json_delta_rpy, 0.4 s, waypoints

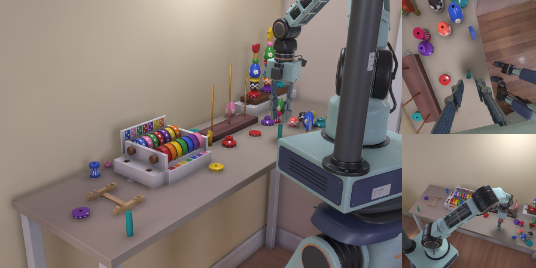R 492 -148 97, 0 1 -100, -92 -38 0, 32. Base. Camera -671 772 591, 82 -44 -36, -47 -88 1

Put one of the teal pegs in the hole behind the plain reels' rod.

{"arm": {"position": {"x": 0.3, "y": -2.4, "z": -33.2}, "rotation": {"roll": -0.5, "pitch": -0.3, "yaw": -0.1}}, "base": {"forward": -0.1, "left": 0.3, "turn_left": 0.0}}
